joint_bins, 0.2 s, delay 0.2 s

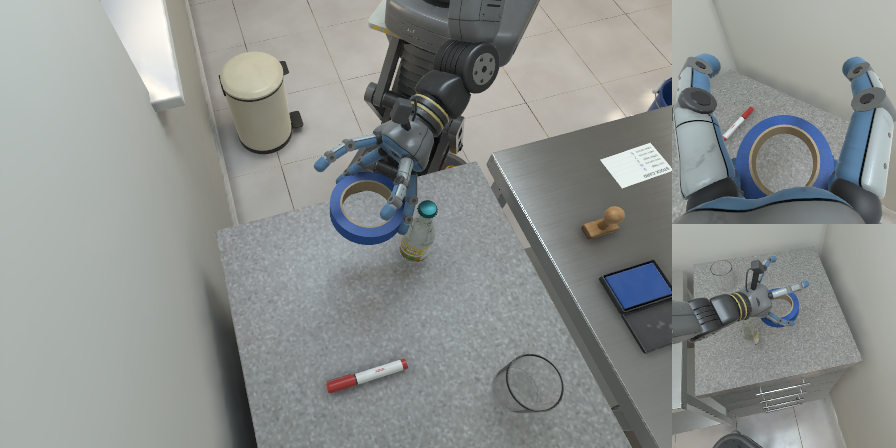R joints -21 40 104 54 -41 103, 590 87 242, 90 -23 -37, -43 -63 -65, 126, tips 0 -77 119, 74 0 121, 0 86 115, -84 0 116. Torso joints 336. Camera 875 212 769, -40 -23 -89, -47 88 -2

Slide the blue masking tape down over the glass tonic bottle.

114 123 138 127 123 132 255 128 128 128 128 128 128 128 128 128 128 128 128 128
